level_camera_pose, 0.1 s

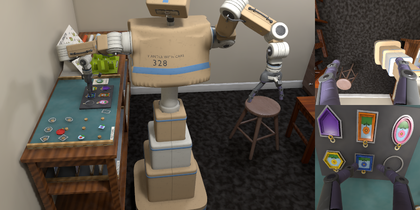R -455 1009 1580, 0 100 1, 10 1 -100, 41, tips 0 -29 146, 0 28 147. L 481 725 1064, 0 100 0, -99 0 -11, 126, tips 0 75 146, 0 -74 147. Base. Camera 1070, -1 58 82, 100 1 0
R386752645500600501510501400041t500500500i500500500 L620681516500600500401500489126t500500500i500500500 B500500500

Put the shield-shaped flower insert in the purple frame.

R390750635500600500524500403040i500501500
